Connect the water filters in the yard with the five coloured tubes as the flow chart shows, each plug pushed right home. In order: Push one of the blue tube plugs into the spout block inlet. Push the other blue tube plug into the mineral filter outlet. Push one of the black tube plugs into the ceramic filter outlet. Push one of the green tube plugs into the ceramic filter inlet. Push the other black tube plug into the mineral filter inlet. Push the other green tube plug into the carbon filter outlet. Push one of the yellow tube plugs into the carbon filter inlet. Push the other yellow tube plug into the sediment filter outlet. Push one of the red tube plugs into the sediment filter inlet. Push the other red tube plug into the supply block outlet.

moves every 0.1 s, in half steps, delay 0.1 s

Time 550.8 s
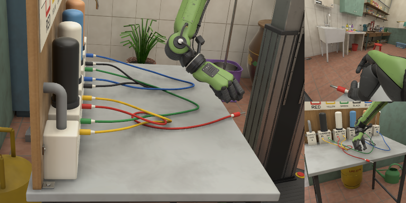C524 R568616524551585517561479424013t518528606i517567608m506543574r490540566e551530575

R500522510509506508500 B500500500
R503542520520514515500
R505544522522514518500
R505534516519508521500
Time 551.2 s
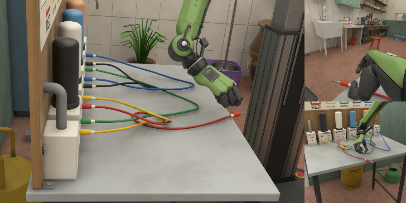C524 R568622527546586521557490418013t518528606i517567608m506543574r490540566e551529575

R503520508511504514500
hold
hold
hold
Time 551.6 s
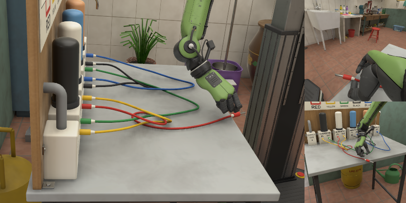C524 R569625529540588526555500416013t518528606i517567608m506543574r490540566e551526573

R508508497498502504500t500501500i500499500
R516518495497506505500t500506498i501494498m500500498r500500499
R516524495495508509500t500501500i500498500m501500500r500501500
R510528497493508511500t500506498i501494497m500500498r500500498
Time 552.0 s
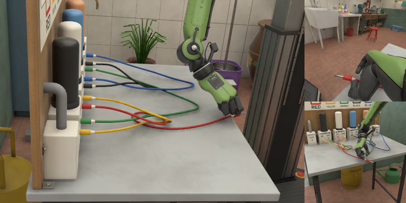C524 R571628528538589524552500415008t518530605i518564607m506543573r490540565e551527574

R506524501493508511500t500500501i500500501m500500501r500500501
R503518500496506508500t500502499i500497499m499500500r500499500
R502510499t500498502i500501502m500500501r500500501
R502504499498500501500
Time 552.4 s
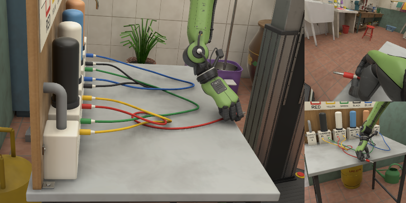C524 R571633528533593519548501412005t518532605i518562607m506543573r490540566e550528577

R500500500
R500500500500500500500
Rt500504500i500496500
R500500500t500505500i500495500
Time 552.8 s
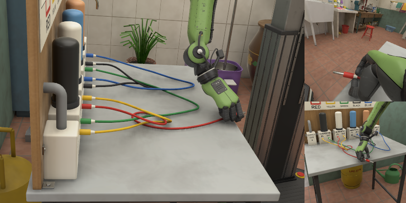C524 R571633528532593518548500412007t518531607i518563608m506543574r490540566e550529577

Ri500495500
Ri501495500
Ri501495500
Ri501497500
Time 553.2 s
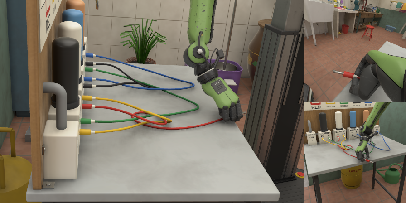C524 R571633528532593518548500412000t518536607i519557608m506543574r490540566e550529577

Rt500504497i501494496m500500499r500500499
Rt501511493i502488492m500500497r500500497
R500498500t502514492i503486491
R502488499501496494500t501509496i502490495m500500497r500500497
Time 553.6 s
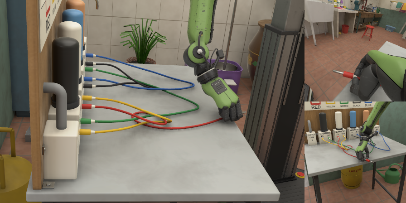C524 R571633528532593518548500412000t518537605i519554607m506543572r490540564e550529577

R502478499503492490500t500506497i501493497m500500497r500500497
R502466499503490485500t500507497m500500497
R502456499504488479500m500500497r500500497
R502450499505486478500i500492495m500500497r500501497
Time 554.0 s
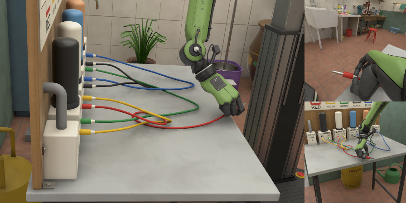C524 R572627528539589522553497415000t517536606i520554608m506543568r490540561e551528575

R500448500504484479500t501509495i501490494m500500497
R501450502504486479500t502511494i503489493m500500497r500501498
R500454503504488482500t502513493i501487492m500501498r500501498
R500470503501492489500t502515492i499487492m500501498
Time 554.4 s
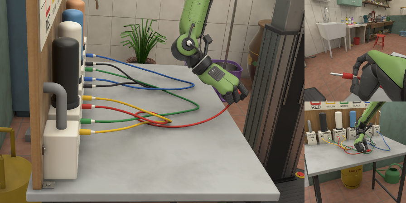C524 R572616528550582529561491421000t517537606i521553608m506543564r490541557e551526572

Rt502510495i502490495r500501498
Rt502508496i501492496m500501499r500501499
hold
hold
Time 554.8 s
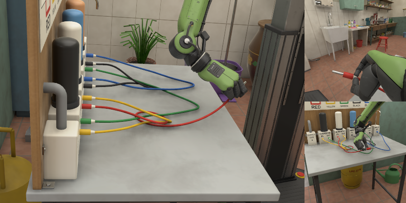C524 R572614528552580531563489423000t516536606i519553608m506545563r490543555e551525571

hold
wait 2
R482504529503504495500
R465506559504506489500
R456508573504508489500
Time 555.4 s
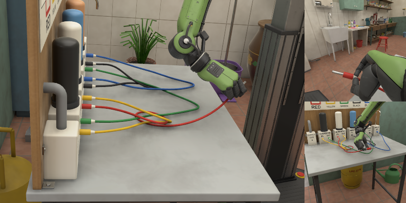C524 R571614530553579531562489422000t516536606i519553608m506545563r490543555e551526572

R454506577504510489500
R456504576503510490500
R459504576503512490500
R462502574502512493500
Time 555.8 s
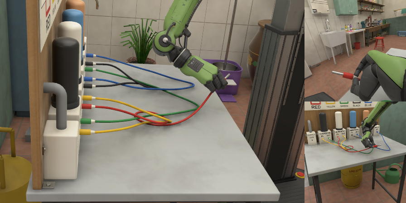C524 R561615547562573528555486418000t516536606i519553608m506545563r490543555e550532583

R469500563502510496500
R483500536
R496498511
R501498502502500499500
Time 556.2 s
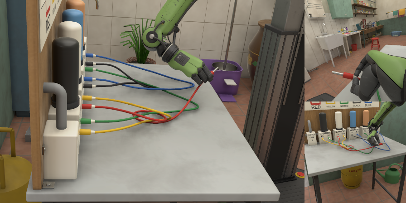C524 R555616559566571524548484414000t516536606i519553608m506545563r490543555e550536591

hold
hold
B504500495
B512500488
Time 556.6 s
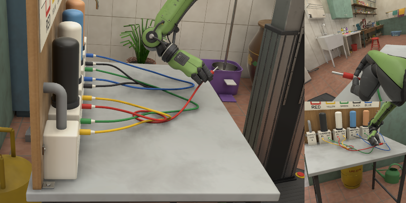C524 R555616560567570525548485414000t516536606i519553608m506545563r490543555e550536591

B521500479
B530499471
B537499463
B544498457
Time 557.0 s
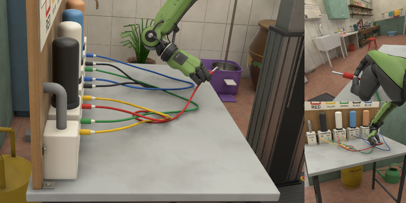C524 R554616559568570521543485411000t516536606i519553608m506545563r490543555e551536590

R499500499 B551498450
B557497444
B561497439
R500500500 B565496435
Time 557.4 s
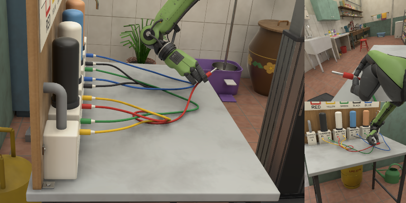C524 R551615555570570510529485405000t516536606i519553608m506545563r490543555e553536587

B568496432
R499502502 B570495430
B570495429
B570495431
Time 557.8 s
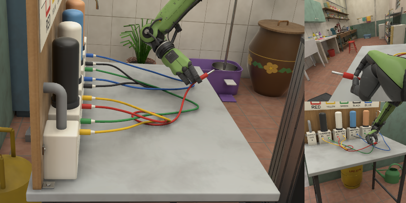C524 R547615552571570495509485402000t516536606i519553608m506545563r490543555e556536583

R498500499500500500500 B568496434
B565496436
B561496438
B557496442
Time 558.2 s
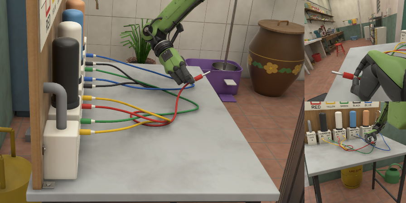C524 R542616549568570481488485402000t516536606i519553608m506545563r490543555e557536577

B551497449
B545498457
B538498464
B530498470
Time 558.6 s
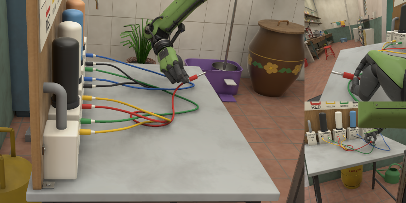C524 R538616548565570470472485405000t516536606i519553608m506545563r490543555e557536574

R502500500 B521499479
B513499489
hold
R500498498
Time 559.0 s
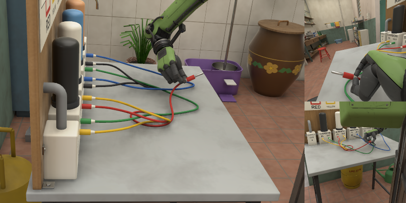C524 R536616548562570466466485407000t516536606i519553608m506545563r490543555e557536572

R500498500
hold
hold
hold
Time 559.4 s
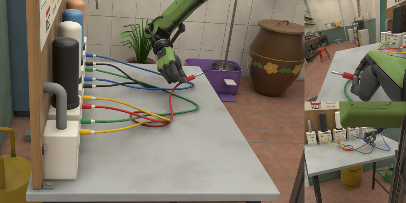C524 R536616548563570466466485407000t516536606i519553608m506545563r490543555e557536571

hold
hold
hold
hold
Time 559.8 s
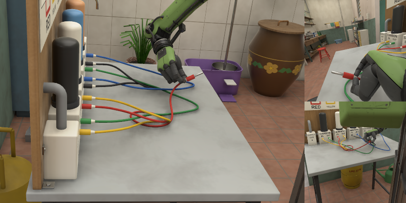C524 R536616548562570466466485407000t516536606i519553608m506545563r490543555e557536572

R483486473498498498500
R466474445494496494500
R457470426496496492500
R453472418500498492500
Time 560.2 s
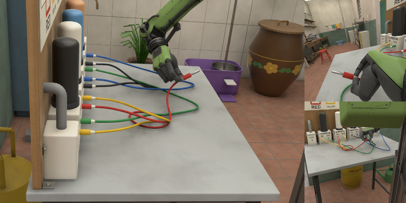C524 R531612540565567465467484407000t516536606i519553608m506545563r490543555e554535569

R453478414504502494500
R456482412508506494500
R458488412510512494500t503509496i502491495
R458492410510516496500
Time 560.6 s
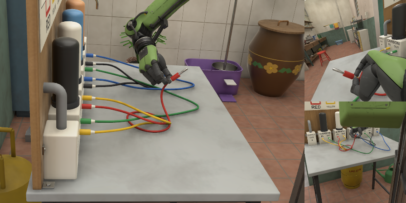C524 R521607521568566467465490407000t516536606i519553608m506545563r490543555e547531563

R460496410508518498500t502511494i501489493
R462498410508522500500t502513493i500488492
R462502408506526502500t502514492i499487491
R464504408506530504500t503516491i501485490
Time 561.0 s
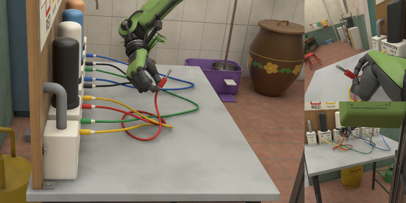C524 R513606502564567462451496413000t516537606i520553608m506545563r490543555e543529558

R466508409504534506500t504517490i504484489
R470512411500538508500
R474514411496542510500
R476514413496546512500t504518490
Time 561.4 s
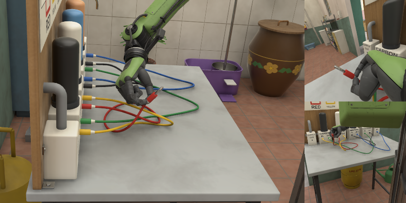C524 R505608481549570448431495428000t516537606i519553608m506545563r490543555e542530556

R479514419496550512500
R483512425494550510500
R489510433496550508500
R490508440498550506500
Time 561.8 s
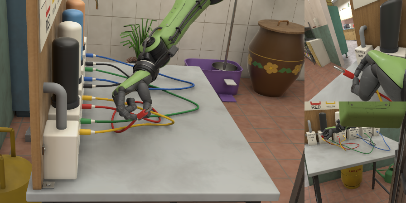C524 R500610464523570432411487457000t516537606i519553608m506545563r490543555e547541557

R494508446498552502500
R496506452500552496500
R498506458502554490500
R497508464503554484500t504516491i504485490
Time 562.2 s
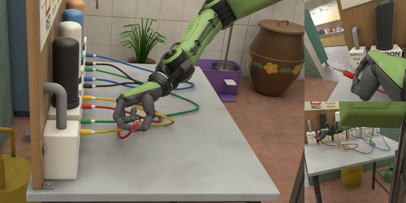C524 R497611453496570428401488494000t516537606i519553608m506545563r490543555e555559553

R497510472503552480500t504518489i504484488
R495510478503552476500
R495510484503550472500t503514492i503487491
R492512490503550472500
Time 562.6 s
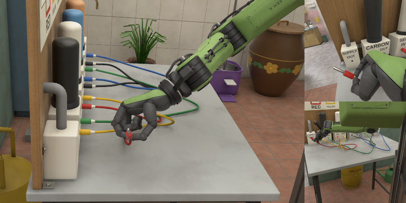C524 R496613447480573435406504533000t516537606i519553608m506545563r490543555e562574539

R492514496503550470500t504516490i504485489
R492514498503550470500t504518489i504484488
R494512500503550472500
R494510500505550472500
